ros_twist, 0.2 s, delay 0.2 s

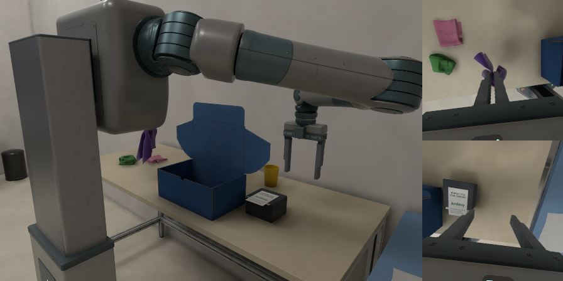R 518 -322 212, 0 0 -100, 0 -100 0, 94. L 499 521 258, 0 0 -100, -4 -100 0, 9. Base. Camera -351 -702 528, 72 66 -23, 68 -74 0

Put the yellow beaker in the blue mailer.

right_twist: {linear: {x: -0.006, y: -0.002, z: 0.003}, angular: {x: 0.00, y: 0.00, z: 0.00}}
right_gripper: {position: 0.094}
left_twist: {linear: {x: -0.006, y: -0.002, z: 0.004}, angular: {x: 0.00, y: 0.00, z: 0.00}}
left_gripper: {position: 0.007}
cmd_vel: {linear: {x: 0.141, y: -0.011}, angular: {z: 0.02}}
